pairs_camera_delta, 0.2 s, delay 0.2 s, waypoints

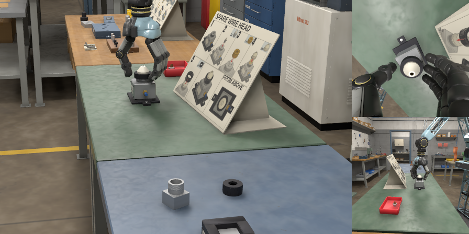R -107 -145 1851, 0 95 33, 95 10 -29, 67, tips 0 -46 176, 30 43 178, 0 44 178, -30 43 178. Camera 1436, 1 -95 -32

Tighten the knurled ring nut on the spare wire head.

position x=+0 y=+0 z=-1 rotation rx=+0.4 ry=-41.4 rz=-14.4 grip=+1 thumb thumb_x=+0 thumb_y=+0 thumb_z=+0 index index_x=+0 index_y=-1 index_z=-1 middle middle_x=+0 middle_y=+0 middle_z=+0 ring ring_x=+0 ring_y=+0 ring_z=+0
